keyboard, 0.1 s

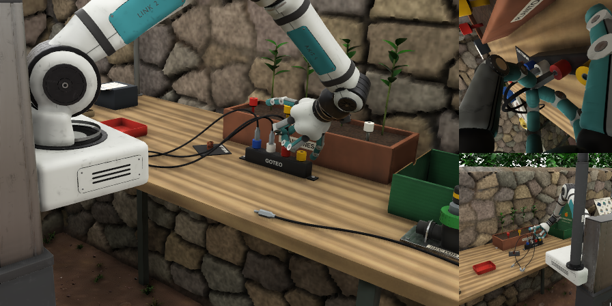R 157 381 1264, -45 60 66, -60 35 -72, 8, tips 0 -12 133, 89 -29 145, 2 13 133, -9 6 131, -89 -29 145. Base. Camera 476, 1 33 95, 100 -4 0

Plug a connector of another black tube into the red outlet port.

> f2 x8
